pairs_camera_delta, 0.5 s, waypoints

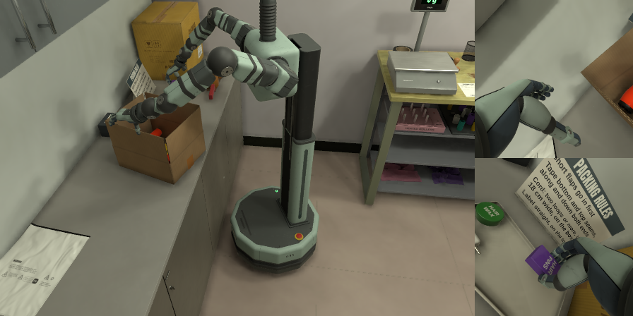R -373 -443 2132, 8 75 65, -100 4 8, 31, tips 12 18 104, 18 61 105, 3 61 105, -10 61 102. L -416 -118 1357, -26 57 78, 90 44 -2, 81, tips 12 11 103, 18 -90 104, 3 -89 105, -11 -90 102. Base. Camera 1895, -4 -76 -64

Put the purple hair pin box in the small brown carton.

R: position x=-16 y=+31 z=-196 rotation rx=+1.9 ry=+6.9 rz=+0.6 grip=-15 thumb thumb_x=+1 thumb_y=+14 thumb_z=-3 index index_x=+0 index_y=-7 index_z=-1 middle middle_x=+0 middle_y=-4 middle_z=-1 ring ring_x=+0 ring_y=-2 ring_z=+0 | L: position x=+0 y=+1 z=+0 rotation rx=+0.1 ry=+0.0 rz=+0.0 thumb thumb_x=+0 thumb_y=+0 thumb_z=+0 index index_x=+0 index_y=+0 index_z=+0 ring ring_x=+0 ring_y=+0 ring_z=+0
